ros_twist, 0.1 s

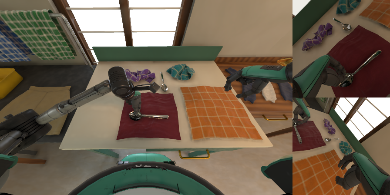R 367 -346 1003, 1 0 -100, 87 50 1, 27, tips 14 26 124, 24 68 125, 7 68 125, -10 40 66, -21 39 60. L 346 46 885, -38 -2 -93, -92 13 37, 0, tips 15 -40 124, 24 -52 125, 6 -52 125, -10 -43 56, -22 -42 51. Base. Head 0 48. Camera 124 0 1301, 58 0 -81, 0 -100 0

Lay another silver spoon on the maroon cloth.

right_twist: {linear: {x: 0.000, y: 0.000, z: 0.000}, angular: {x: 0.00, y: 0.00, z: 0.00}}
right_gripper: {position: 0.027}
right_thumb: {thumb_x: 0.000, thumb_y: 0.000, thumb_z: 0.000}
right_index: {index_x: 0.000, index_y: 0.000, index_z: 0.000}
right_middle: {middle_x: 0.000, middle_y: 0.000, middle_z: 0.000}
right_ring: {ring_x: 0.000, ring_y: 0.000, ring_z: 0.000}
right_little: {little_x: 0.000, little_y: 0.000, little_z: 0.000}
left_twist: {linear: {x: -0.009, y: 0.000, z: -0.011}, angular: {x: 0.00, y: 0.00, z: 0.00}}
left_gripper: {position: 0.000}
left_thumb: {thumb_x: 0.000, thumb_y: 0.000, thumb_z: 0.000}
left_index: {index_x: 0.000, index_y: 0.000, index_z: 0.000}
left_middle: {middle_x: 0.000, middle_y: 0.000, middle_z: 0.000}
left_ring: {ring_x: 0.000, ring_y: 0.000, ring_z: 0.000}
left_little: {little_x: 0.000, little_y: 0.000, little_z: 0.000}
cmd_vel: {linear: {x: 0.000, y: 0.000}, angular: {z: 0.00}}
head: {pan: 0.00, tilt: 0.00}
